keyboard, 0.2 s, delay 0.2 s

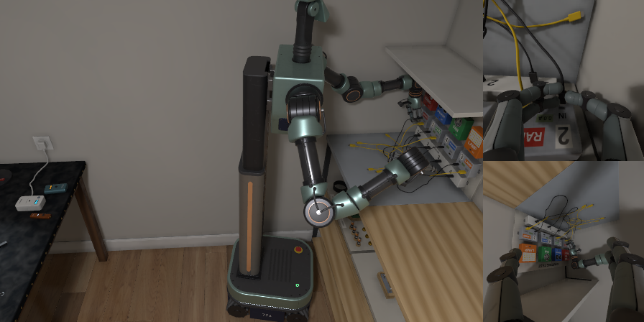R 608 811 1058, 40 58 71, -87 0 49, 126, tips 0 -75 146, 12 74 147, -12 74 147. L 878 981 1659, 21 97 10, -10 -8 99, 4, tips 0 11 129, 12 -9 131, -12 -12 132. Base. Camera 1096, 0 60 80, 100 0 0

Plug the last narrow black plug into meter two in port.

L> d2 x4
